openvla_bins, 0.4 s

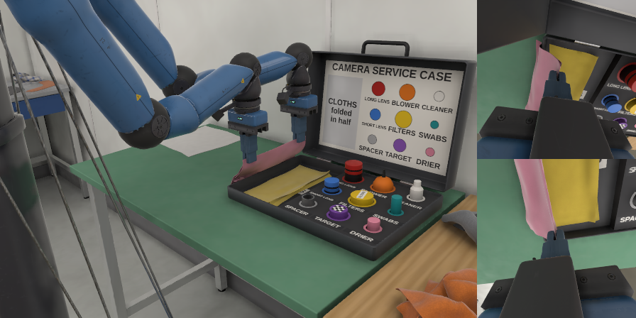R 28 -5 1093, 6 93 36, 69 22 -69, 2. L 172 -62 1218, 6 93 36, 69 22 -69, 2. Base. Camera 498, -6 -93 -36

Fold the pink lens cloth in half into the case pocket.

141 145 120 129 130 129 0 143 146 119 129 130 130 0 128 128 128
